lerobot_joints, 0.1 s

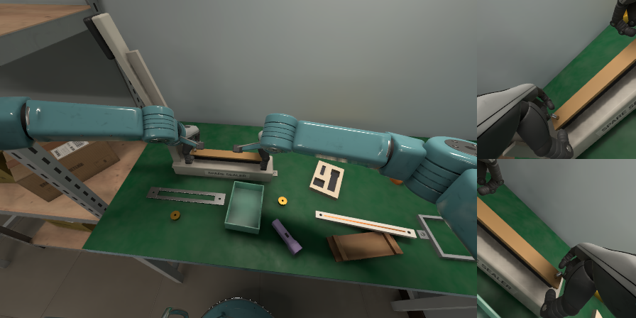R joints 83 22 -87 99 38 -83 82, 549 -54 75, 0 0 -100, 100 -5 0, 30, tips 16 16 107, 16 78 108, 6 43 75. L joints 102 41 -111 105 48 -58 79, 561 170 75, 0 0 -100, -100 5 0, 30, tips 16 -16 107, 16 -78 108, 6 -44 74. Torso joints 280. Base. Camera 157 4 513, 66 3 -75, 5 -100 0
{"right_j1.pos": 82.5, "right_j2.pos": 22.2, "right_j3.pos": -87.0, "right_j4.pos": 99.2, "right_j5.pos": 38.3, "right_j6.pos": -83.3, "right_j7.pos": 82.2, "right_grip.pos": 31, "right_thumb_x.pos": 15.5, "right_thumb_y.pos": 15.7, "right_thumb_z.pos": 107.4, "right_index_x.pos": 15.9, "right_index_y.pos": 77.9, "right_index_z.pos": 107.5, "right_middle_x.pos": 6.1, "right_middle_y.pos": 43.4, "right_middle_z.pos": 74.6, "left_j1.pos": 101.6, "left_j2.pos": 40.7, "left_j3.pos": -111.0, "left_j4.pos": 105.4, "left_j5.pos": 48.4, "left_j6.pos": -58.0, "left_j7.pos": 79.1, "left_grip.pos": 31, "left_thumb_x.pos": 16.3, "left_thumb_y.pos": -15.6, "left_thumb_z.pos": 107.2, "left_index_x.pos": 16.2, "left_index_y.pos": -78.0, "left_index_z.pos": 107.8, "left_middle_x.pos": 6.5, "left_middle_y.pos": -43.7, "left_middle_z.pos": 74.0, "t1.pos": 280.4, "forward.pos": 0.0, "left.pos": 0.0, "turn_left.pos": 0.0}

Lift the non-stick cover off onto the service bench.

{"right_j1.pos": 82.5, "right_j2.pos": 22.2, "right_j3.pos": -86.9, "right_j4.pos": 99.2, "right_j5.pos": 38.3, "right_j6.pos": -83.3, "right_j7.pos": 82.2, "right_grip.pos": 25, "right_thumb_x.pos": 16.5, "right_thumb_y.pos": 19.6, "right_thumb_z.pos": 106.5, "right_index_x.pos": 16.9, "right_index_y.pos": 73.0, "right_index_z.pos": 107.5, "right_middle_x.pos": 6.1, "right_middle_y.pos": 43.5, "right_middle_z.pos": 73.8, "left_j1.pos": 101.6, "left_j2.pos": 40.7, "left_j3.pos": -111.0, "left_j4.pos": 105.4, "left_j5.pos": 48.4, "left_j6.pos": -58.0, "left_j7.pos": 79.1, "left_grip.pos": 25, "left_thumb_x.pos": 16.4, "left_thumb_y.pos": -20.2, "left_thumb_z.pos": 106.2, "left_index_x.pos": 16.2, "left_index_y.pos": -73.3, "left_index_z.pos": 107.8, "left_middle_x.pos": 6.5, "left_middle_y.pos": -43.5, "left_middle_z.pos": 73.7, "t1.pos": 280.4, "forward.pos": 0.0, "left.pos": 0.0, "turn_left.pos": 0.0}
